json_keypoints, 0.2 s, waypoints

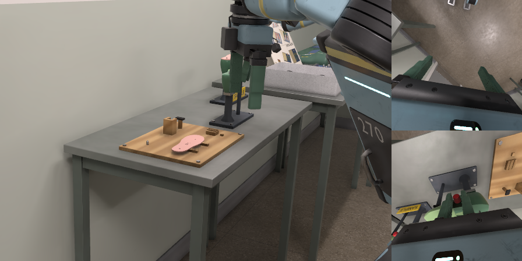R 181 -749 151, 15 -13 -98, 61 79 -1, 21. L 430 46 282, 0 0 -100, 0 100 0, 110. Base. Camera 693 882 478, -20 -93 -29, -98 20 5
{"right": {"points": [163.3, -734.0, 269.0, 168.9, -765.3, 151.4, 193.9, -732.9, 151.2]}, "left": {"points": [429.7, 46.1, 402.4, 429.6, 111.1, 282.4, 429.7, -18.9, 282.4]}, "base": [0.0, 0.0, 0.000]}

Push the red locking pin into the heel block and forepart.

{"right": {"points": [162.7, -733.8, 268.5, 165.3, -769.4, 151.0, 197.1, -728.4, 150.7]}, "left": {"points": [429.7, 46.2, 402.3, 429.7, 111.2, 282.3, 429.8, -18.8, 282.3]}, "base": [-0.1, -0.2, 0.000]}
